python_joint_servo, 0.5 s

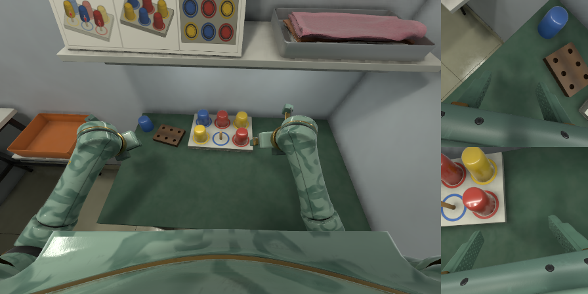R joints 10 7 -18 125 43 -123 59, 438 -169 129, 50 3 -86, 7 -100 0, 102. L joints 6 32 -11 127 51 -122 94, 418 332 119, 44 24 -87, 49 -87 1, 70. Torso joints 383. Base. Head 0 58. Camera 120 0 605, 53 0 -85, 0 -100 0
right.servo_j([0.179, 0.119, -0.316, 2.186, 0.743, -2.146, 1.021])
right.gripper.move(0.102)
left.servo_j([0.104, 0.556, -0.201, 2.209, 0.898, -2.121, 1.633])
left.gripper.move(0.070)
torso.move(0.383)
base.move(0.000, 0.000, 0.000)
head.move(0.001, 1.012)

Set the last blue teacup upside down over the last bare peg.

right.servo_j([0.087, 0.181, -0.228, 2.286, 0.794, -2.149, 0.998])
right.gripper.move(0.110)
left.servo_j([0.105, 0.556, -0.201, 2.209, 0.897, -2.122, 1.633])
base.move(0.000, 0.000, 0.001)
